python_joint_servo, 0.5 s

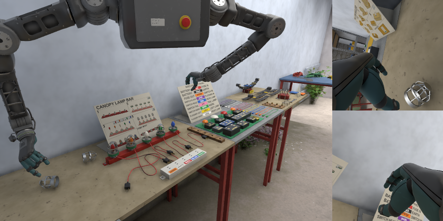R joints -35 82 -37 135 -71 -55 122, 318 -272 326, 57 10 -82, 80 15 58, 42, tips 15 18 124, 24 75 126, 6 75 125, -10 40 66. L joints -21 76 -52 75 -75 64 -42, -5 535 114, -9 -53 -85, 99 -15 -1, 46, tips 15 -5 125, 15 -89 126, 6 -44 74, -10 -40 66. Torso joints 670. Base. Camera -821 251 588, 90 -28 -32, -31 -95 -2
right.servo_j([-0.616, 1.431, -0.640, 2.348, -1.235, -0.963, 2.133])
right.gripper.move(0.042)
right.move_thumb(0.015, 0.018, 0.124)
right.move_index(0.024, 0.075, 0.126)
right.move_middle(0.006, 0.075, 0.125)
right.move_ring(-0.010, 0.040, 0.066)
left.servo_j([-0.363, 1.329, -0.906, 1.316, -1.307, 1.118, -0.725])
left.gripper.move(0.046)
left.move_thumb(0.015, -0.005, 0.125)
left.move_index(0.015, -0.089, 0.126)
left.move_middle(0.006, -0.044, 0.074)
left.move_ring(-0.010, -0.040, 0.066)
torso.move(0.670)
base.move(0.000, 0.000, 0.000)

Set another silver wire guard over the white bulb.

right.servo_j([-0.616, 1.431, -0.640, 2.348, -1.236, -0.962, 2.134])
left.servo_j([-0.274, 1.252, -0.908, 1.231, -1.417, 1.195, -0.755])
left.move_thumb(0.015, -0.006, 0.124)
left.move_ring(-0.010, -0.041, 0.065)
